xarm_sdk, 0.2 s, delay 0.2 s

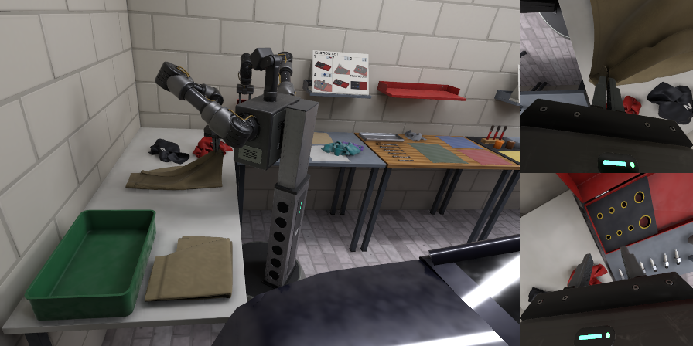R 461 -527 1082, 7 -15 -99, -92 -39 0, 50. L 326 22 974, 5 -16 -99, 96 27 0, 5. Base. Camera -510 1291 1626, 36 -81 -46, -89 -44 7
right.set_servo_cartesian([461.5, -527.1, 1082.3, -179.9, -9.7, -66.8])
right.set_gripper_position(389)
left.set_servo_cartesian([326.3, 22.2, 973.8, 179.7, 9.9, 105.8])
left.set_gripper_position(35)
base.move(0.0, 0.0, 0.0)

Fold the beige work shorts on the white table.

right.set_servo_cartesian([467.9, -522.3, 1082.8, -180.0, -9.7, -66.2])
left.set_servo_cartesian([326.0, 34.1, 974.1, 179.8, 9.8, 107.7])
left.set_gripper_position(37)
base.move(0.5, 0.0, -1.4)
